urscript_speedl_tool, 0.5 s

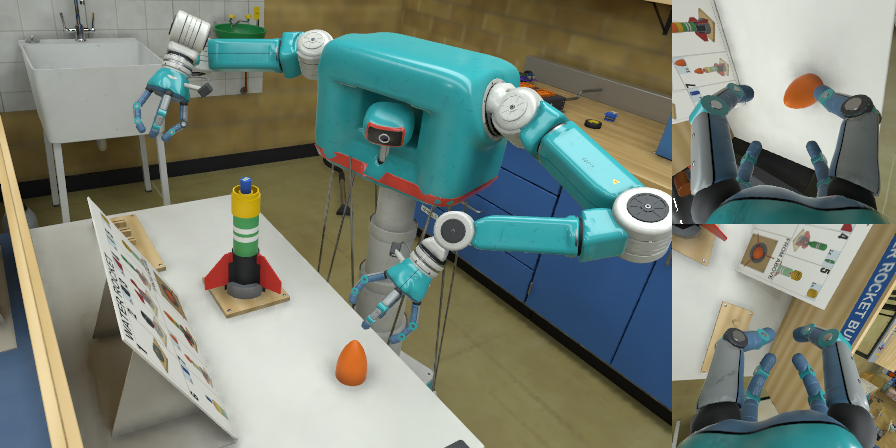R -332 403 1055, -25 83 -50, -91 -38 -18, 31, tips 0 -22 123, 22 0 123, 0 23 123, -22 0 123. L 125 620 783, -57 81 -17, 34 42 84, 85, tips 0 49 123, 49 0 123, 0 -49 123, -49 0 123. Base. Camera 1512, 4 48 87, 100 -9 0

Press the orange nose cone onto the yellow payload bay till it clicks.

speedl(in_tool([-0.082, 0.219, 0.022, -0.37, -0.07, 0.35]), a=5) # right
rq_move(192) # right
set_thumb([0.000, 0.000, 0.000]) # right
set_index([0.000, 0.000, 0.000]) # right
set_middle([0.000, 0.000, 0.000]) # right
set_ring([0.000, 0.000, 0.000]) # right
speedl(in_tool([-0.001, 0.001, 0.000, 0.00, 0.00, 0.00]), a=5) # left
rq_move(82) # left
set_thumb([0.000, 0.000, 0.000]) # left
set_index([0.000, 0.000, 0.000]) # left
set_middle([0.000, 0.000, 0.000]) # left
set_ring([0.000, 0.000, 0.000]) # left
set_base([0.000, 0.000, 0.000])
